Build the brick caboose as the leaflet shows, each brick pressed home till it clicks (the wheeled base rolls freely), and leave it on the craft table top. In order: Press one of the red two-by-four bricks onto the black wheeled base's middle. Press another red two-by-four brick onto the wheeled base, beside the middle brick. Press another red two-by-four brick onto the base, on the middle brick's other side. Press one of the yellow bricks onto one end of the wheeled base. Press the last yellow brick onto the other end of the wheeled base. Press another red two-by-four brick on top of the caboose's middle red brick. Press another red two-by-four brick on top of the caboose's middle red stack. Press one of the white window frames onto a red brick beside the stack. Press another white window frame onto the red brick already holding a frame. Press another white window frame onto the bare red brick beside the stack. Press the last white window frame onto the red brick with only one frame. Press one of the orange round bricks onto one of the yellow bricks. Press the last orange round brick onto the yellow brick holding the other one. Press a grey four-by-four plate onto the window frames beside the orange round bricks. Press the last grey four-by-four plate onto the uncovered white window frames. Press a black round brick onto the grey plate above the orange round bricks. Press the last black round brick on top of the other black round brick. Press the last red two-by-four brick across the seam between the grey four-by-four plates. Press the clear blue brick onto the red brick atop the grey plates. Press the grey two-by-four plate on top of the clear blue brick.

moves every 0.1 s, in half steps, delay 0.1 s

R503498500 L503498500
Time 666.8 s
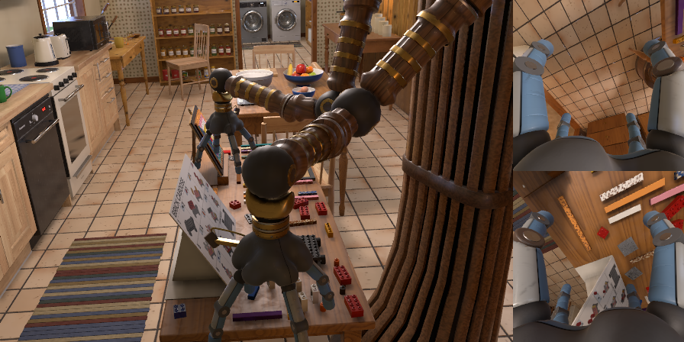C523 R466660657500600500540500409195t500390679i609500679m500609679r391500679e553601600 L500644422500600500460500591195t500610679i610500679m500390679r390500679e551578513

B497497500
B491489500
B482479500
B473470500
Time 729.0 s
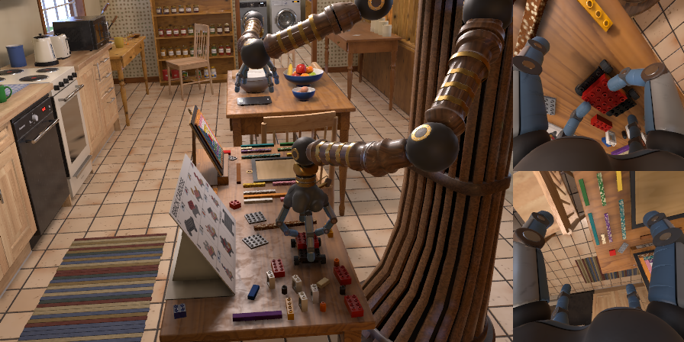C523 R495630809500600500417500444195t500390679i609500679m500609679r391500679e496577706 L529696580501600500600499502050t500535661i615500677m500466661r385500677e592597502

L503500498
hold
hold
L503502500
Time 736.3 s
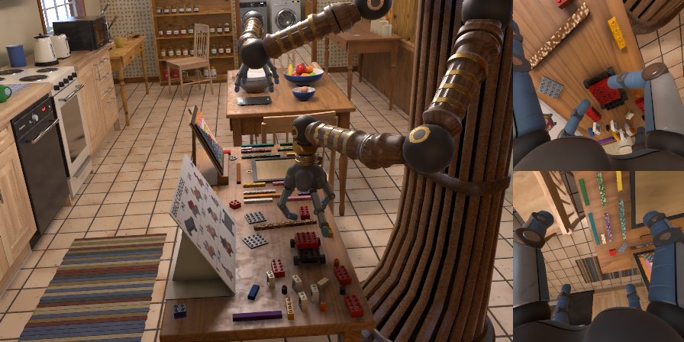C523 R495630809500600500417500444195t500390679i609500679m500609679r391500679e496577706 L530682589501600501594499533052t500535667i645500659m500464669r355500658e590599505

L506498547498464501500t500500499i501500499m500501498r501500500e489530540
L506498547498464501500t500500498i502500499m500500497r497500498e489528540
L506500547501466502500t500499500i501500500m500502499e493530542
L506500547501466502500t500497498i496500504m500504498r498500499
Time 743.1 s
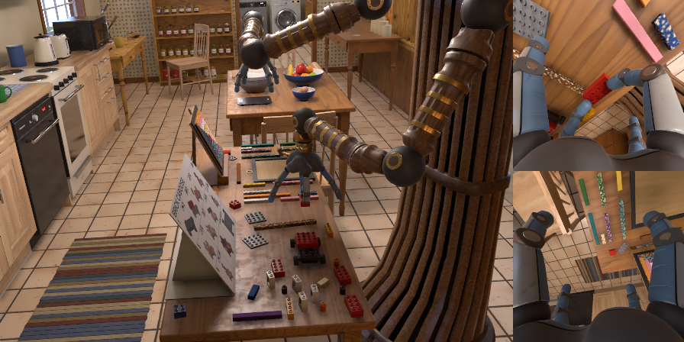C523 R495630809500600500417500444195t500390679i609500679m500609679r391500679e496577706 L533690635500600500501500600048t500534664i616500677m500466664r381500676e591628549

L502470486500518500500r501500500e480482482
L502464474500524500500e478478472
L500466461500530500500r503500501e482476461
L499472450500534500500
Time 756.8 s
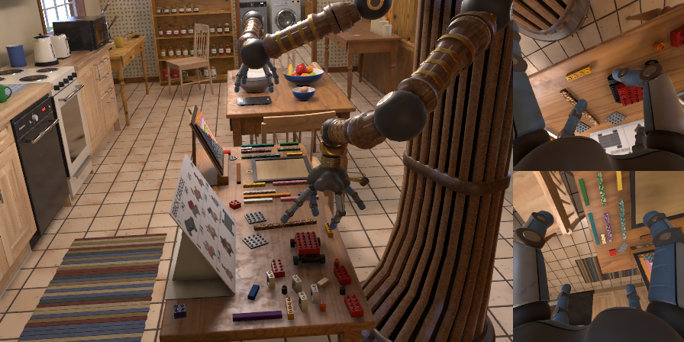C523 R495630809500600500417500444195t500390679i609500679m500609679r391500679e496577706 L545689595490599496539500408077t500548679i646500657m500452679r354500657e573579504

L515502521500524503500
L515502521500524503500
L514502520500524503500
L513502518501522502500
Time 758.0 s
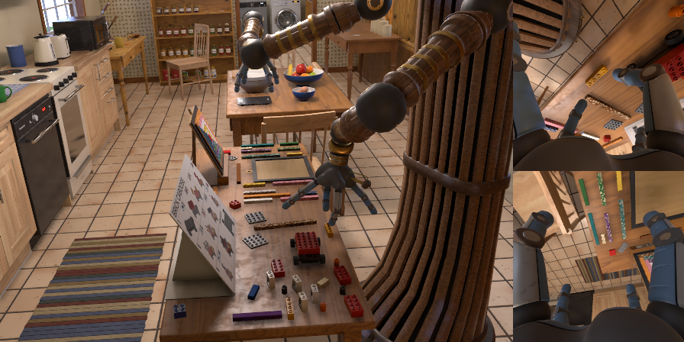C523 R495630809500600500417500444195t500390679i609500679m500609679r391500679e496577706 L550690604486599499506500400077t500548679i646500657m500452679r354500657e565576511

hold
L503506500
L503514500
L503522498
L503528498502500499500
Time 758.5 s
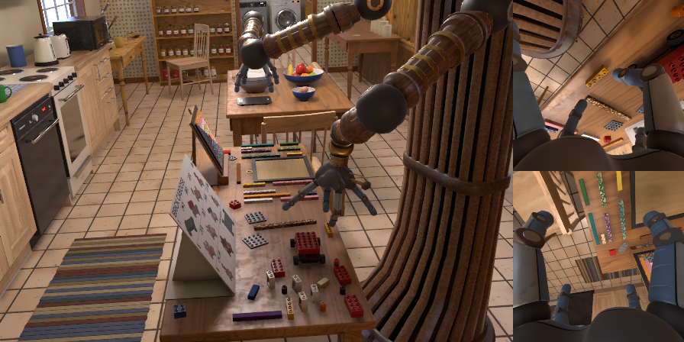C523 R495630809500600500417500444195t500390679i609500679m500609679r391500679e496577706 L550693604486599499506500400077t500548679i646500657m500452679r354500657e566578512

L504534499
L503534500
L503528500
L503522500
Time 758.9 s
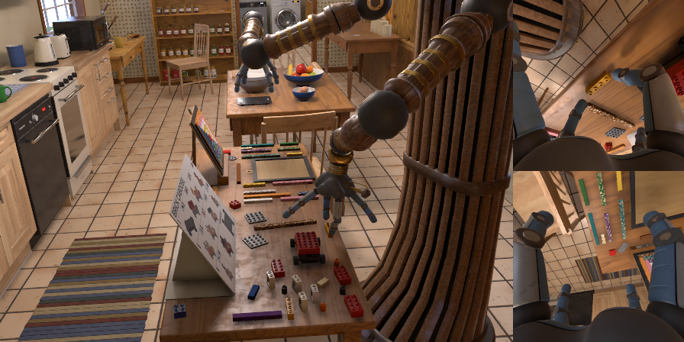C523 R495630809500600500417500444195t500390679i609500679m500609679r391500679e496577706 L550700604487599499506500400077t500548679i646500657m500452679r354500657e567582513

L502514499
L502508499
hold
hold
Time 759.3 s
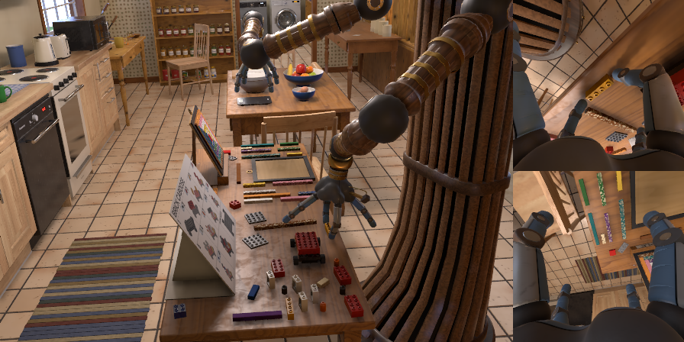C523 R495630809500600500417500444195t500390679i609500679m500609679r391500679e496577706 L550703604487599499506500400077t500548679i646500657m500452679r354500657e568583514

Lt500496500m500502500
Lt500494500m500505500
Lt500494500
Lt500494500m500505500
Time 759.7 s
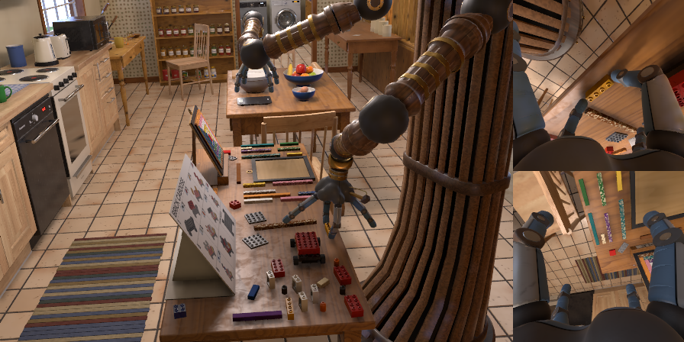C523 R495630809500600500417500444195t500390679i609500679m500609679r391500679e496577706 L550703604487599499506500400068t500543679i646500657m500455679r354500657e568583514

Lt500494500m500505500
Lt500494500m500505500
Lt500497500m500505500
Lt500493497i498500502m500510497r502500502
Lt500486493i496500504m500520491r507500506
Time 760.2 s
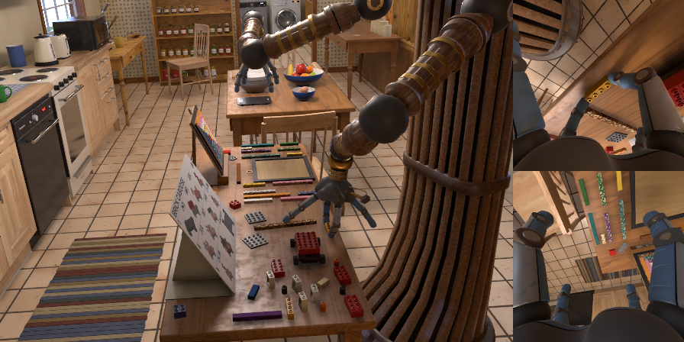C523 R495630809500600500417500444195t500390679i609500679m500609679r391500679e496577706 L550703604487599499506500400060t500539680i646500657m500459679r354500658e568583514

Lt500480490i493500506m500528486r508500506
Li492500506r508500506
L503494498t500481491i492500506m500528487r508500506
L503490498i492500506r508500505
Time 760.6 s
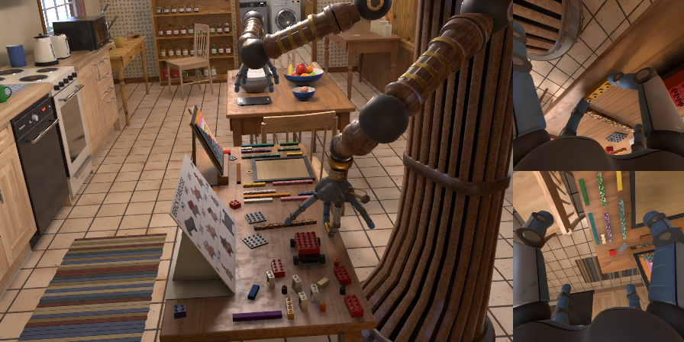C523 R495630809500600500417500444195t500390679i609500679m500609679r391500679e496577706 L550703604487599499506500400057t500537678i638500664m500460678r363500664e568583513

L502484499i492500505r508500505
L503476500i492500505r508500505
L503468500i492500505r508500505
L503464500i492500505r508500505e491476494
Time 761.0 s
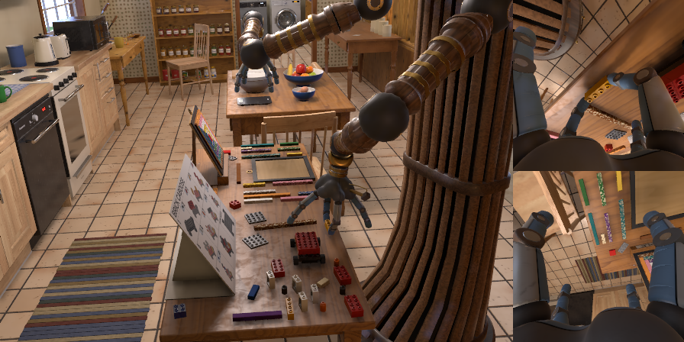C523 R495630809500600500417500444195t500390679i609500679m500609679r391500679e496577706 L550699604487599499506500400057t500537678i629500670m500460678r372500671e567581512

L502464499i491500505r509500504e489474495
L502466499i491500504r508500504
L503474500
L503482500i496500502r503500502
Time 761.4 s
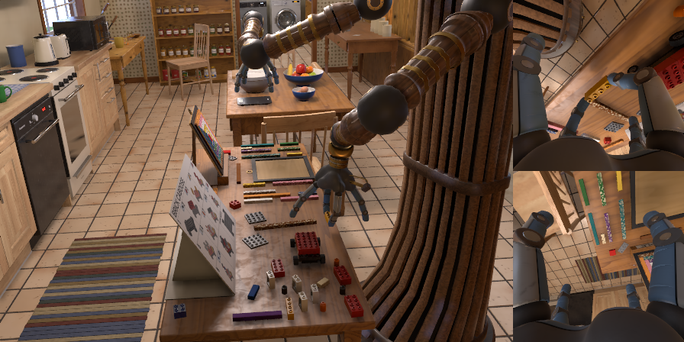C523 R495630809500600500417500444195t500390679i609500679m500609679r391500679e496577706 L550691604486599500506500400057t500537678i618500675m500460678r382500676e566576511

hold
hold
hold
L502494499500494500500
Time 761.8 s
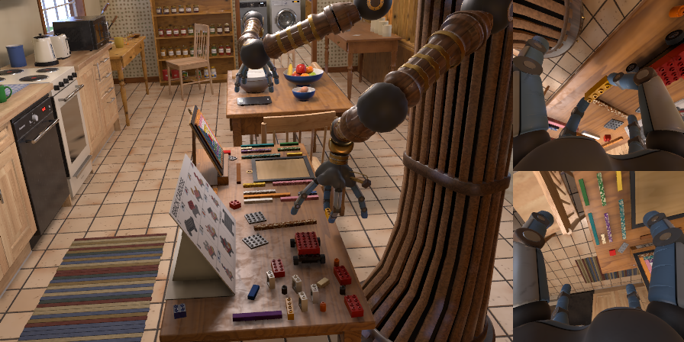C523 R495630809500600500417500444195t500390679i609500679m500609679r391500679e496577706 L550690604487599499506500400057t500537678i616500677m500460678r384500677e566576511

L500490497500488500500
L500488497500482500500
L498488497500478500500
L491486491500472500500
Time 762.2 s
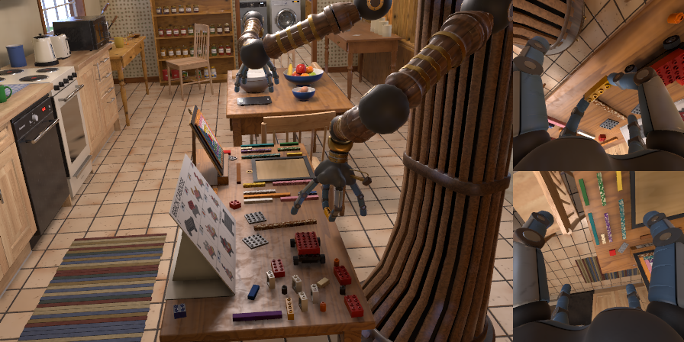C523 R495630809500600500417500444195t500390679i609500679m500609679r391500679e496577706 L550688604487599498514500401057t500537678i616500677m500460678r384500677e567577510

L489488488500466500500
L488492486500464500500
L485494486498466501500e512514496
L484496484498466501500e510514498
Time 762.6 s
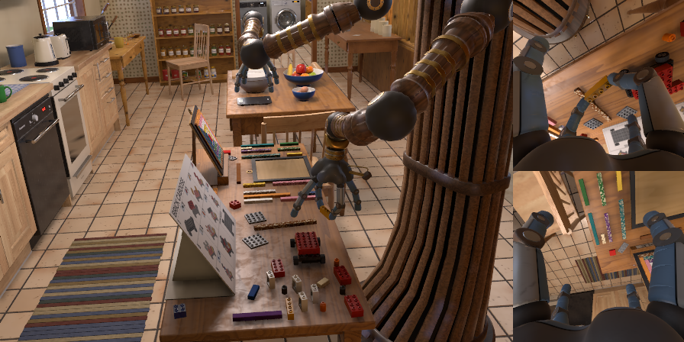C523 R495630809500600500417500444195t500390679i609500679m500609679r391500679e496577706 L547686601488599495541500409057t500537678i616500677m500460678r384500677e571581508

L482496485501466502500e513516498
L484498487500466500500
L485498486500464500500
L484498484500464500500
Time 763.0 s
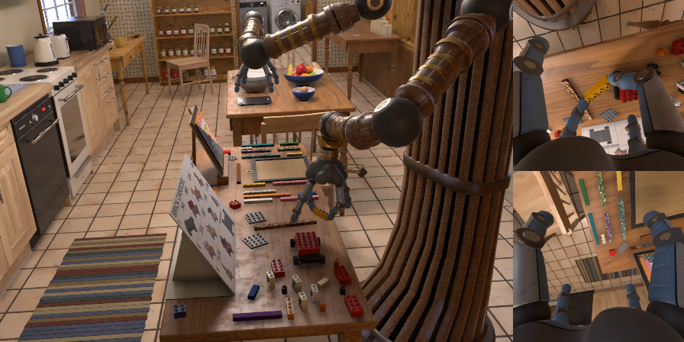C523 R495630809500600500417500444195t500390679i609500679m500609679r391500679e496577706 L543685599490599492561500421057t500537678i616500677m500460678r384500677e574584507

L484498484500466503500
L485498486500466503500
L484498484500466500500
L482498485500466500500e508514504
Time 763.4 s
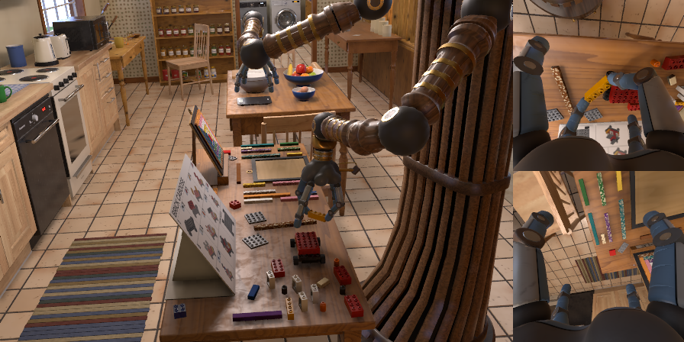C523 R495630809500600500417500444195t500390679i609500679m500609679r391500679e496577706 L539685595492599490582501443057t500537678i616500677m500460678r384500677e579590507

L482498485500466500500e506514505
L484498484500466500500e511518505
L485498486500466500500e511518505
L484498484500464503500e509516506
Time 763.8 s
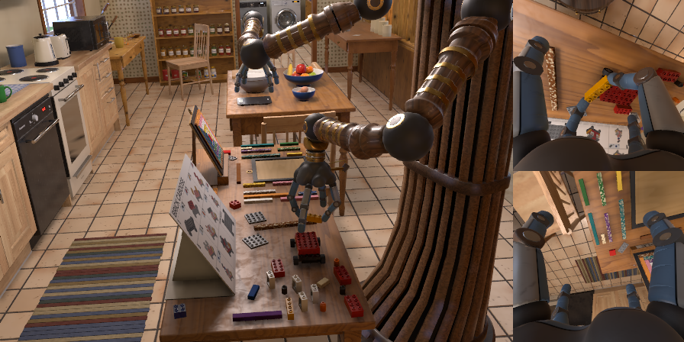C523 R495630809500600500417500444195t500390679i609500679m500609679r391500679e496577706 L535685592496599488594500466057t500537678i616500677m500460678r384500677e581594508

L484500484500466503500
L485500486500468500500
L486502488500470500500
L490506490501476502500
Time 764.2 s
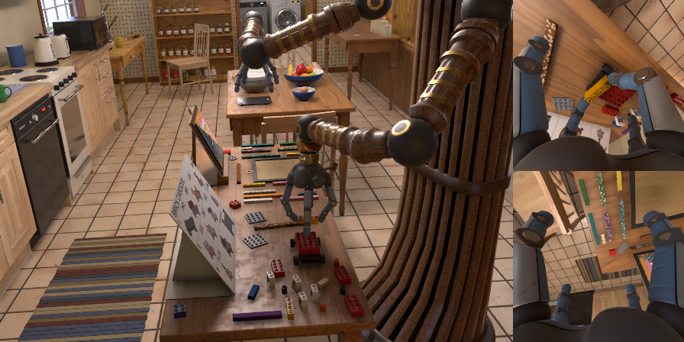C523 R495630809500600500417500444195t500390679i609500679m500609679r391500679e496577706 L531685589499599487600500492057t500537678i616500677m500460678r384500677e584598509

L494508492500484503500
L495510493498490501500
L498510497
L500506497
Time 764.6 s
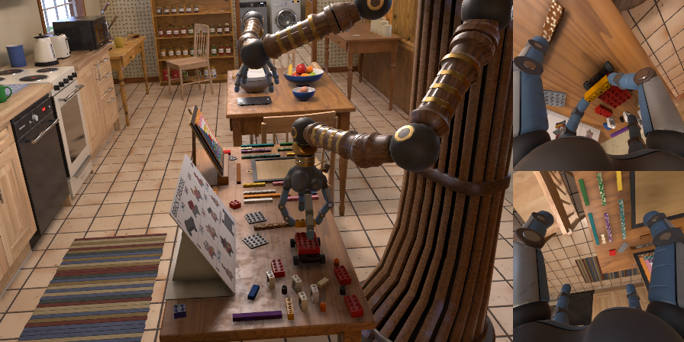C523 R495630809500600500417500444195t500390679i609500679m500609679r391500679e496577706 L529687587500599487600500503057t500537678i616500677m500460678r384500677e585600510

L502502499
hold
hold
L503502500
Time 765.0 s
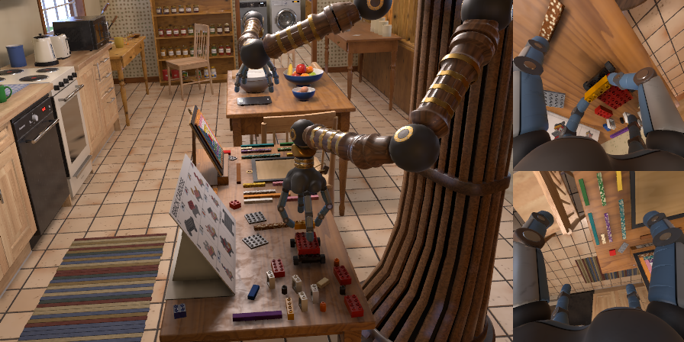C523 R495630809500600500417500444195t500390679i609500679m500609679r391500679e496577706 L529688587500599487600501503057t500537678i616500677m500460678r384500677e585600510

L503508500
L503514500
L503516500
L503514500
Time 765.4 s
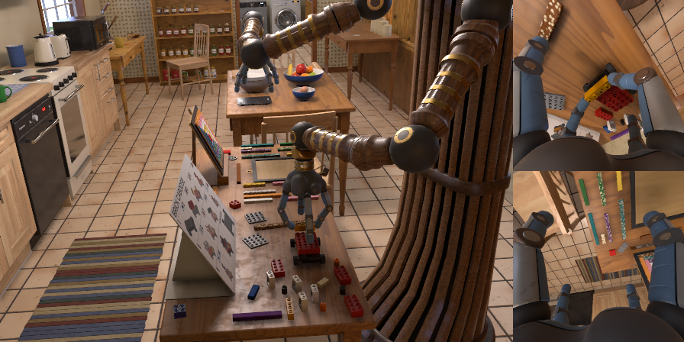C523 R495630809500600500417500444195t500390679i609500679m500609679r391500679e496577706 L529691587500599487600501503057t500537678i616500677m500460678r384500677e585601511

L503512498e493498505
L503508498
L502504499
L502504496
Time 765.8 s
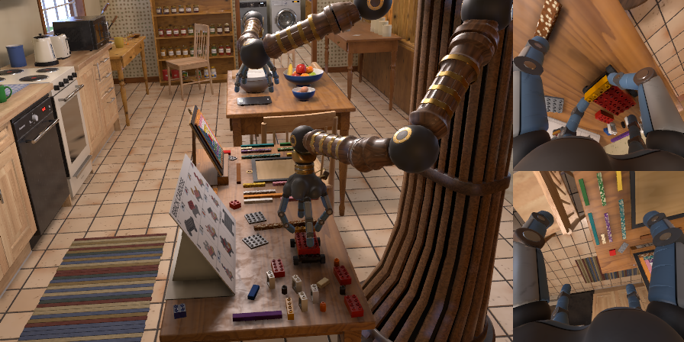C523 R495630809500600500417500444195t500390679i609500679m500609679r391500679e496577706 L529693587500599487600501503057t500537678i616500677m500460678r384500677e585601511

L503502493
L502502496
hold
L503502500
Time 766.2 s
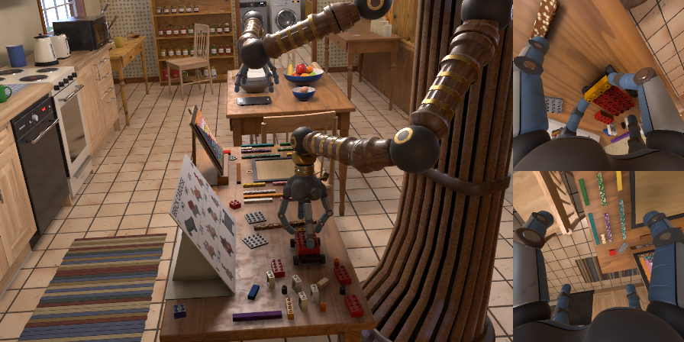C523 R495630809500600500417500444195t500390679i609500679m500609679r391500679e496577706 L529694587500599487600501503057t500537678i616500677m500460678r384500677e585601511

L503502498
L503502498
L502502499
hold
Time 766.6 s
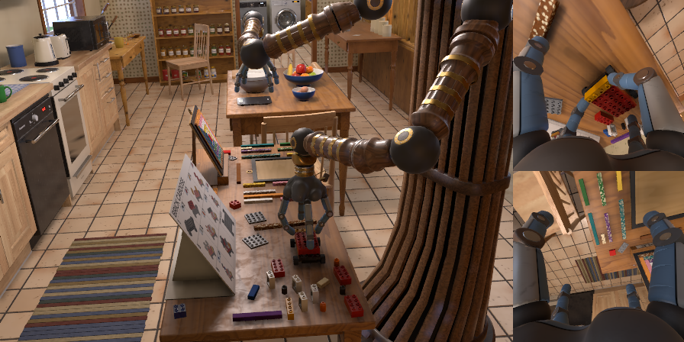C523 R495630809500600500417500444195t500390679i609500679m500609679r391500679e496577706 L529694587500599487600501503057t500537678i616500677m500460678r384500677e586602511

hold
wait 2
L502502499
L502506499
L502508499
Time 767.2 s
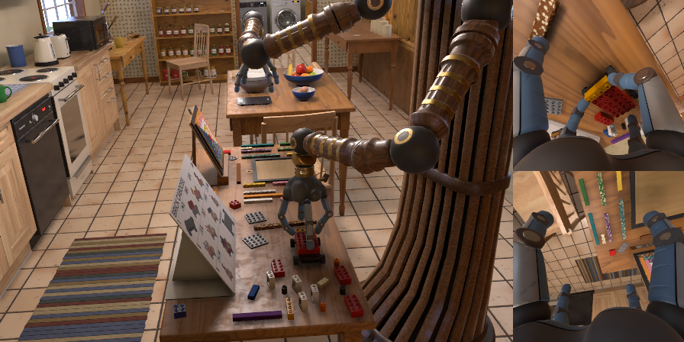C523 R495630809500600500417500444195t500390679i609500679m500609679r391500679e496577706 L529695587500599487600501503057t500537678i616500677m500460678r384500677e586602511

L503510498
L503512498
L502512499
L503512500
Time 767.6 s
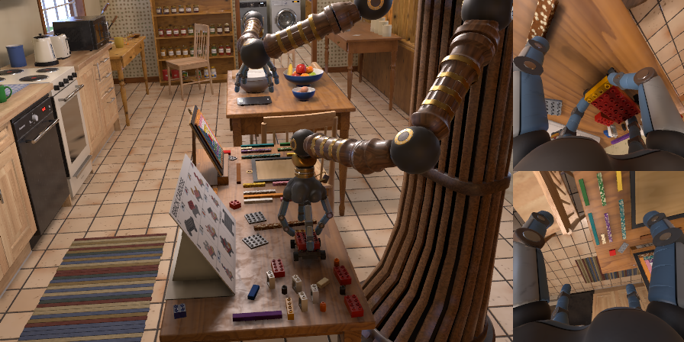C523 R495630809500600500417500444195t500390679i609500679m500609679r391500679e496577706 L529696587500599487600501503057t500537678i616500677m500461678r384500677e586602511

L503512500
hold
L503510498
L503506498
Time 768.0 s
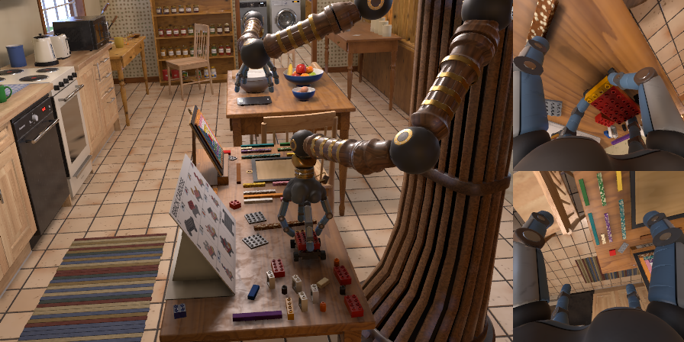C523 R495630809500600500417500444195t500390679i609500679m500609679r391500679e496577706 L529696587500599487600501503057t500537678i616500677m500461678r384500677e586602512

L503502498
L504498499
L503496500
hold
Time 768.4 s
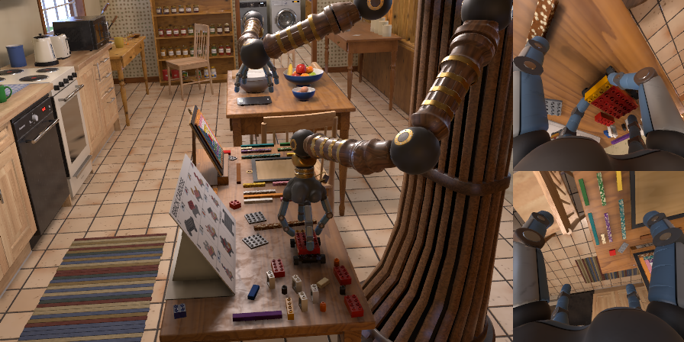C523 R495630809500600500417500444195t500390679i609500679m500609679r391500679e496577706 L529695587500599487600501503057t500537678i616500677m500461678r384500677e586602511

hold
hold
Lt500490497m500515495
Lt500501500m500501500
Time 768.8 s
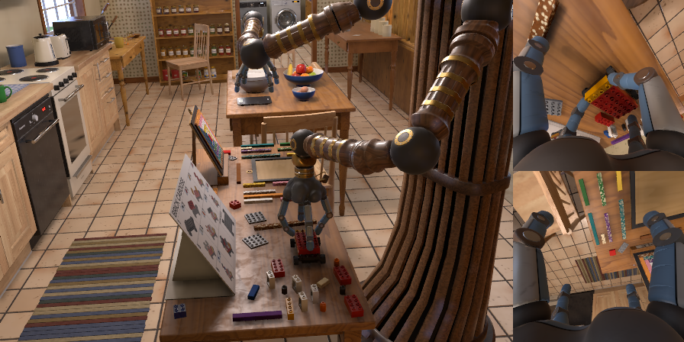C523 R495630809500600500417500444195t500390679i609500679m500609679r391500679e496577706 L529695587500599487600501503057t500537678i616500677m500460678r384500677e586602511

L503500498m500499500
Lt500501500m500499500
Lt500501500m500499500
Lt500503500m500498500
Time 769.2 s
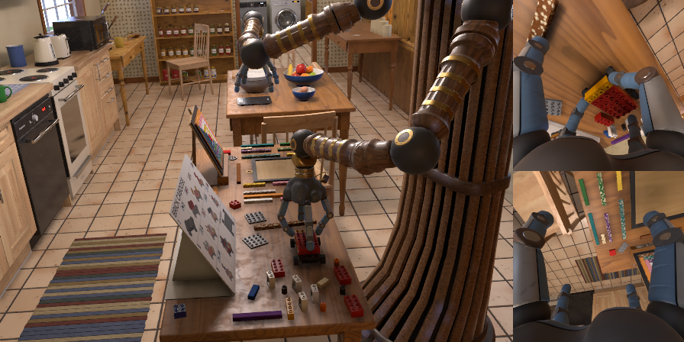C523 R495630809500600500417500444195t500390679i609500679m500609679r391500679e496577706 L529696587500599487600501503062t500539679i616500677m500458679r384500677e586602511

Lt500504499m500496499
hold
Lt500503500i510500495m500498500r490500495
Lt500503501i517500491r483500491
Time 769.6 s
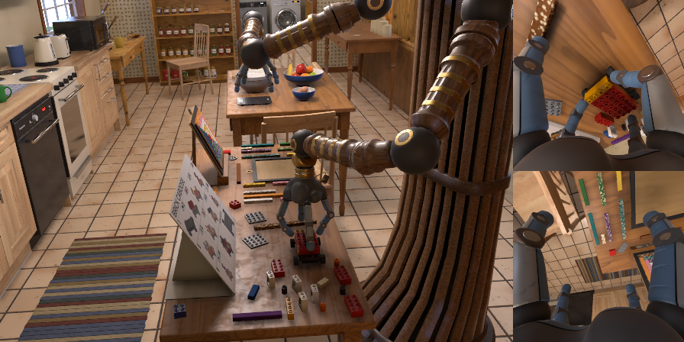C523 R495630809500600500417500444195t500390679i609500679m500609679r391500679e496577706 L529696587500599487600501503069t500543678i617500676m500455678r383500677e586602511

L502496499i517500490r483500490
L502490499i516500489m500500501r484500489
L502480499i514500489r487500490
L503470500i511500492r488500491
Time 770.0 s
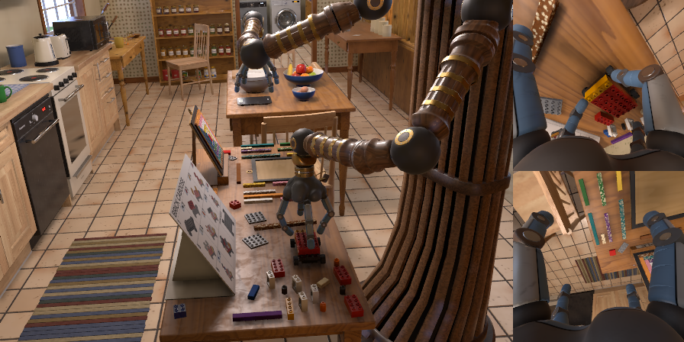C523 R495630809500600500417500444195t500390679i609500679m500609679r391500679e496577706 L529693587500599487600501503072t500546679i638500664m500454679r362500664e586602511

L501458494502508499500t500503500i507500495m500498500e488476486
L500448483502522499500i503500497e488460472
L497448468504530499500i501500499r499500499e497454461
L492462454506534498500e508454455
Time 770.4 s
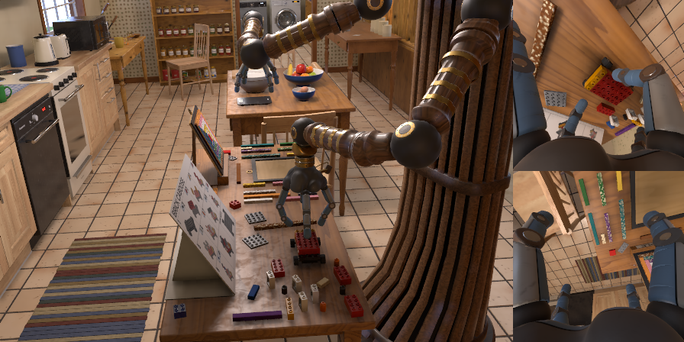C523 R495630809500600500417500444195t500390679i609500679m500609679r391500679e496577706 L528683583498599489599501489076t500548679i643500660m500452679r355500658e585594504

L489476442506536498500i504500496e514454454
L490484436506536498500i504500496e518456456
L488490435506536498500e519456457
L488496435508534497500i504500496
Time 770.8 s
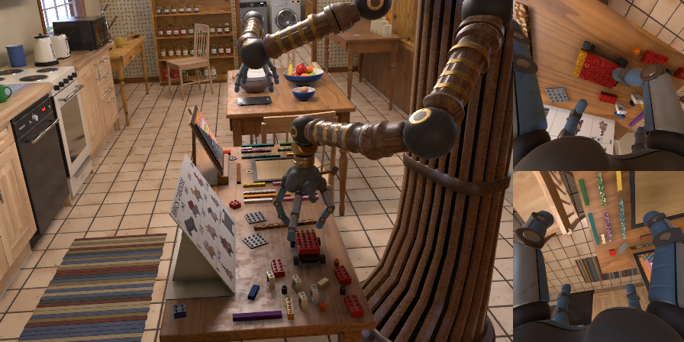C523 R495630809500600500417500444195t500390679i609500679m500609679r391500679e496577706 L526680572497600493594500465077t500548679i643500660m500452679r354500658e588587496

L488498435507534495500
L488498435505536497500
L488500435505536497500
L488500435505534497500
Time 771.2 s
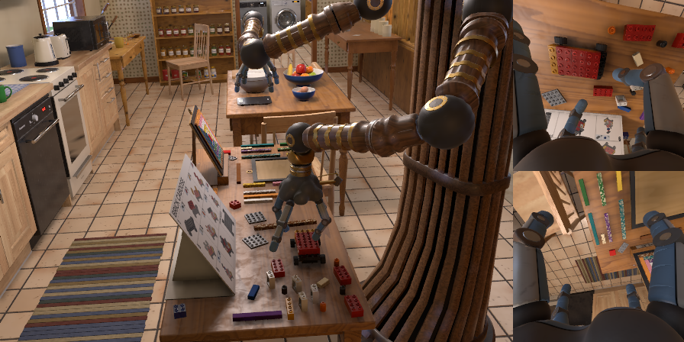C523 R495630809500600500417500444195t500390679i609500679m500609679r391500679e496577706 L522680556499600499578500438077t500548679i643500660m500452679r354500658e594577487

L487498433505534497500
L488498435505536497500e500466486
L490498436504536495500
L487498436502534496500
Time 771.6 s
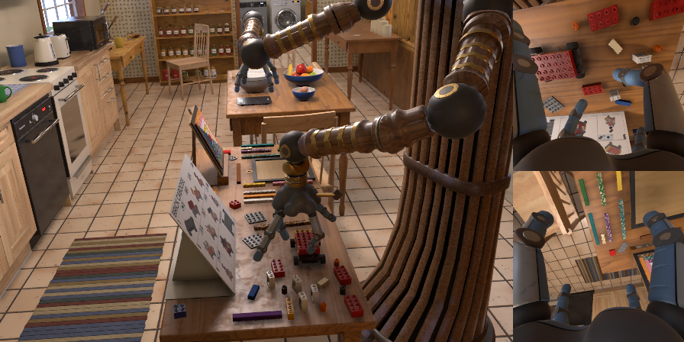C523 R495630809500600500417500444195t500390679i609500679m500609679r391500679e496577706 L519680542503600502559500419077t500548679i643500660m500452679r354500658e595569483

L487500436502534496500
L488500435504536495500
L488500435503536493500
L488500435501536494500
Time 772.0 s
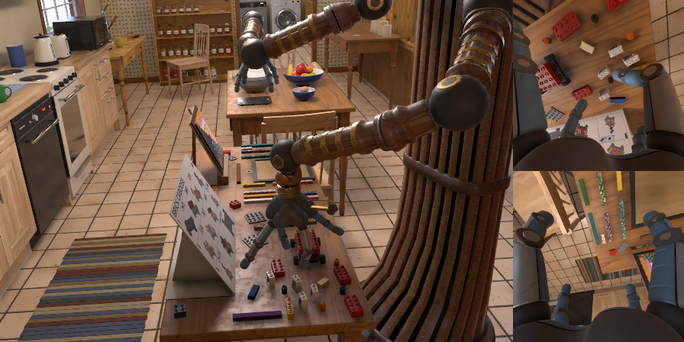C523 R495630809500600500417500444195t500390679i609500679m500609679r391500679e496577706 L516680528508600503534500406077t500548679i643500660m500452679r354500658e595566482

L488504438499536496500e482486505
L488506438499534496500
L490510441501534494500
L491518445501532494500
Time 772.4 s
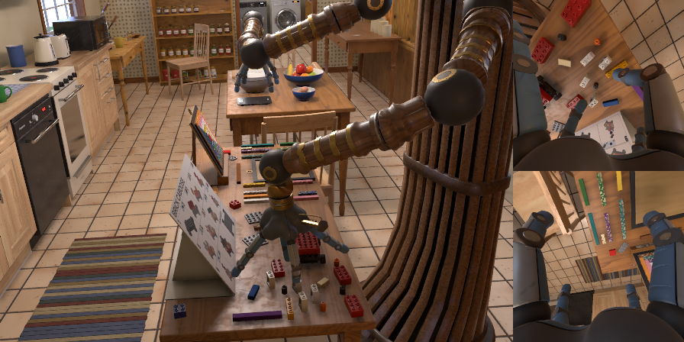C523 R495630809500600500417500444195t500390679i609500679m500609679r391500679e496577706 L513682514513599501508500400077t500548679i643500660m500452679r354500658e592564483

L491526455499524498500
L494534467497514500500
L499534481
L501524492
